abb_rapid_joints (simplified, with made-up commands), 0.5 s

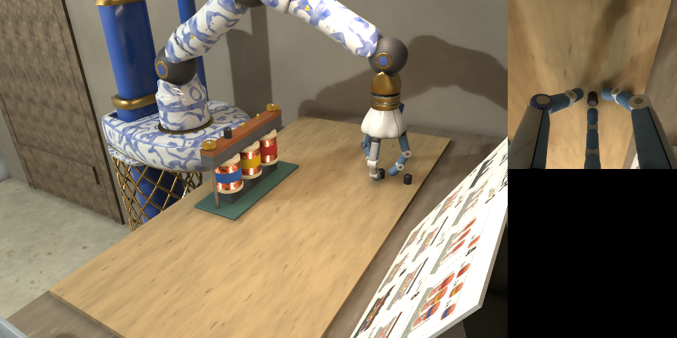R joints -8 49 8 74 -7 58 37, 615 119 32, 0 -1 -100, 94 -34 0, 32, tips 0 -24 146, 20 12 147, -21 12 147. Torso joints 531. Base. Camera 1045 -655 498, -66 60 -46, 70 71 -9
MoveAbsJ [-7.8,48.7,7.6,74.3,-7.1,57.6,36.7], v10, fine, tool0;
g_MoveTo 31.6;
Set_thumb [0.0,-24.0,146.3];
Set_index [20.5,11.8,146.6];
Set_middle [-20.5,12.1,146.7];
Set_torso [531.4];
Set_base [0.0,0.0,0.0];

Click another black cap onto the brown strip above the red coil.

MoveAbsJ [-7.8,48.7,7.6,74.5,-7.2,57.2,36.8], v10, fine, tool0;
g_MoveTo 21.9;
Set_thumb [0.0,-20.0,146.3];
Set_index [16.5,9.8,146.6];
Set_middle [-15.6,9.1,146.8];
Set_base [0.0,0.1,0.0];
